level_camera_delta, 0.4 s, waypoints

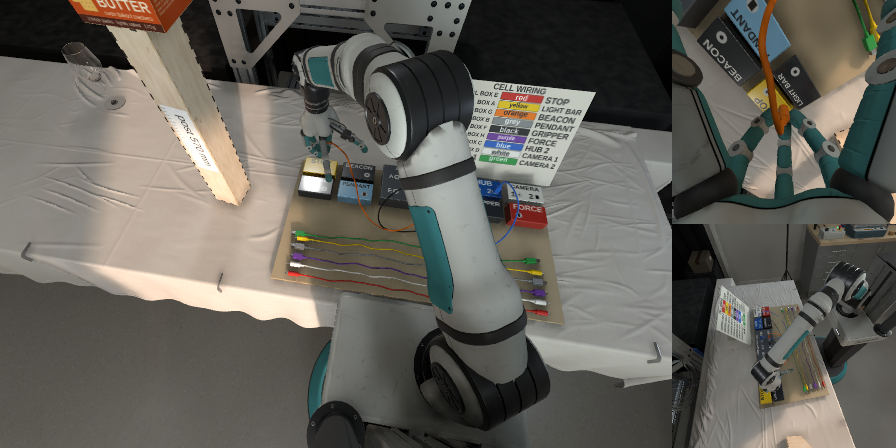R -35 677 597, 7 100 -7, -99 8 15, 82, tips 0 -118 127, 112 -36 129, 7 9 148, -10 14 146, -10 -8 148. Base. Camera 869, 0 88 47, 100 0 0

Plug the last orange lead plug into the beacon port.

R602527520492579495485t500500500i500500500m491490493r500500500l511508493 B500500500
